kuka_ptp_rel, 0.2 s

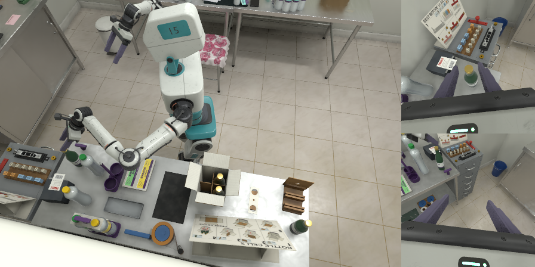R joints 117 67 -67 128 -78 83 38, 413 -183 375, 61 35 -71, 50 -87 0, 101. L joints 94 43 -80 93 -126 81 63, 667 264 237, 69 16 -71, 22 -98 0, 52. Torso joints 370. Base. Camera 1 869 1315, -3 -48 -88, -100 9 -2

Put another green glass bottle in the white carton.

R: PTP_REL {A1 -0.02, A2 -0.04, A3 -0.03, A4 -0.05, A5 -0.03, A6 -0.01, A7 -0.02}
L: PTP_REL {A1 -1.68, A2 -0.07, A3 -0.51, A4 -0.82, A5 -1.33, A6 -1.83, A7 0.19}
